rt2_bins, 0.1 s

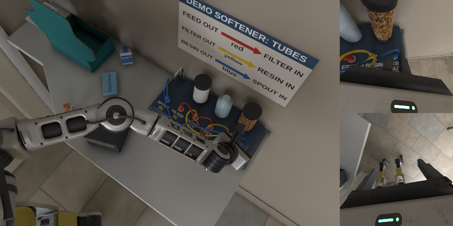R 371 -159 269, 0 0 -100, 0 -100 0, 110. L 710 224 77, 60 36 -71, 51 -86 0, 15. Base. Camera 427 -75 1005, 7 44 -90, 99 -16 0

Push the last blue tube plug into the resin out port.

0 128 128 128 128 128 128 0 128 129 127 129 126 128 255 128 128 128
